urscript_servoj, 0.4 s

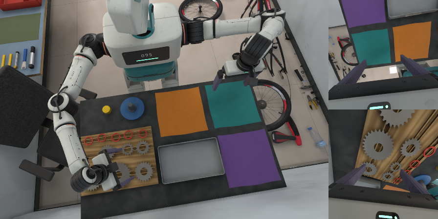R joints 97 24 -89 46 -68 99 -82, 580 -173 79, -17 31 -94, -95 -31 7, 128. L joints 139 69 -102 112 -60 115 -132, 330 339 218, 0 0 -100, 0 -100 0, 128. Torso joints 302. Base. Camera 635 23 939, -32 2 -95, 15 99 -3
servoj([1.6931, 0.4114, -1.5484, 0.7962, -1.1789, 1.7307, -1.4297]) # right
rq_move(0) # right
servoj([2.4321, 1.2119, -1.7735, 1.9515, -1.0418, 2.0097, -2.3122]) # left
rq_move(0) # left
set_torso([0.302])
set_base([0.000, 0.000, 0.0000])

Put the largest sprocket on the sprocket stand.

servoj([1.8093, 0.3168, -1.6688, 0.6990, -1.3307, 1.7403, -1.2395]) # right
servoj([2.4323, 1.2121, -1.7734, 1.9513, -1.0408, 2.0101, -2.3118]) # left
